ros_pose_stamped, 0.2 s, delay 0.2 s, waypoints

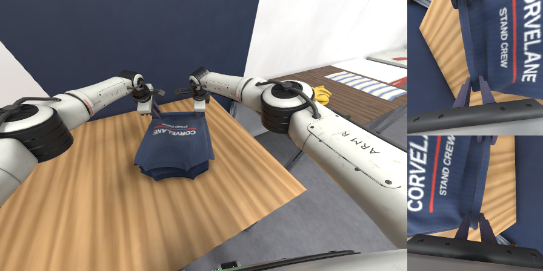R 739 -64 92, 45 1 -89, 89 -9 45, 24. L 759 144 91, 45 -9 -89, -89 9 -45, 24. Base. Head -8 45. Camera 150 -11 519, 70 -10 -71, -14 -99 0
right_pose: {position: {x: 0.7394, y: -0.0643, z: 0.0920}, orientation: {x: 0.716, y: 0.658, z: 0.176, w: 0.154}}
right_gripper: {position: 0.0242}
left_pose: {position: {x: 0.7594, y: 0.1439, z: 0.0907}, orientation: {x: -0.647, y: 0.726, z: -0.189, w: 0.139}}
left_gripper: {position: 0.0238}
base: {forward: 0.0000, left: 0.0000, turn_left: 0.000}
head: {pan: -0.141, tilt: 0.787}

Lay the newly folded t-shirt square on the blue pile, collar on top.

right_pose: {position: {x: 0.7420, y: -0.0640, z: 0.0942}, orientation: {x: 0.715, y: 0.657, z: 0.180, w: 0.158}}
left_pose: {position: {x: 0.7619, y: 0.1439, z: 0.0931}, orientation: {x: -0.646, y: 0.725, z: -0.194, w: 0.143}}
base: {forward: -0.0006, left: 0.0000, turn_left: 0.000}
head: {pan: -0.131, tilt: 0.788}
